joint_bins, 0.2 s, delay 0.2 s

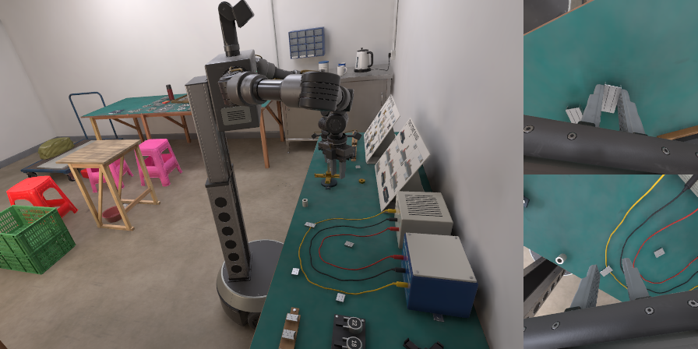R joints 97 51 -116 123 -70 -7 -54, 415 -332 217, 0 1 -100, 56 -83 0, 33. L joints 68 24 -109 87 -60 -19 102, 466 193 22, 1 0 -100, 77 64 0, 21. Torso joints 880. Base. Camera 218 -1349 780, -8 88 -46, 99 2 -13

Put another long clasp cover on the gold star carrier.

128 128 128 128 128 128 128 77 145 146 127 160 118 131 135 0 127 128 128 128
